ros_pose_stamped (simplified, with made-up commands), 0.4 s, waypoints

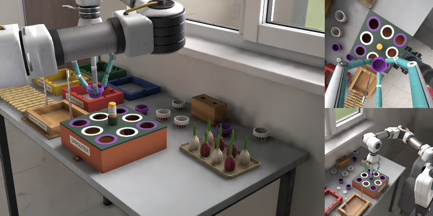R 465 35 188, 1 0 -100, -100 -2 -1, 44, tips 0 -28 199, 25 14 199, -24 14 199. Base. Camera -128 -1004 605, 59 72 -38, 78 -63 0
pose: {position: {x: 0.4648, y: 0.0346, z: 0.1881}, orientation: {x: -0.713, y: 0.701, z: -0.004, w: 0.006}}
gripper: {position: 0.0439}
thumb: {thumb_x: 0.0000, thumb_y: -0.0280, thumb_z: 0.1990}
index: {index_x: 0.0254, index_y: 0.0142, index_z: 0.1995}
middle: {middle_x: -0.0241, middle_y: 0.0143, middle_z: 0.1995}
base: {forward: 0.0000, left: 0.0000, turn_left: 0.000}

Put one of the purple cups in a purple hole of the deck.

pose: {position: {x: 0.4170, y: 0.0578, z: 0.1235}, orientation: {x: -0.713, y: 0.701, z: 0.001, w: 0.001}}
gripper: {position: 0.0289}
thumb: {thumb_x: 0.0000, thumb_y: -0.0198, thumb_z: 0.1978}
index: {index_x: 0.0147, index_y: 0.0079, index_z: 0.1969}
middle: {middle_x: -0.0131, middle_y: 0.0075, middle_z: 0.1963}
base: {forward: 0.0000, left: 0.0001, turn_left: 0.000}
